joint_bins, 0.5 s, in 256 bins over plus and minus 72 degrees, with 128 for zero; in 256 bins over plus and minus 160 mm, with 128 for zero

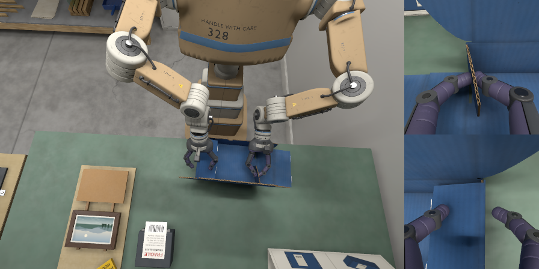R joints 101 7 -116 89 -57 -21 -95, 522 -92 79, 53 7 -85, -4 -99 -11, 55, tips 0 -37 147, 0 34 146. L joints 84 12 -119 98 -47 -70 -106, 534 133 49, 87 1 -50, 1 -100 0, 0, tips 0 8 144, 0 -5 144. Torso joints 532. Base. Camera 623 -84 824, -29 -2 -96, -7 100 1

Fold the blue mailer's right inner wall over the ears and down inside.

130 137 129 134 134 131 127 108 128 130 127 128 128 128 128 128 128 128 128 128 128 0 128 128 128 128 128 128 128 128 128 128
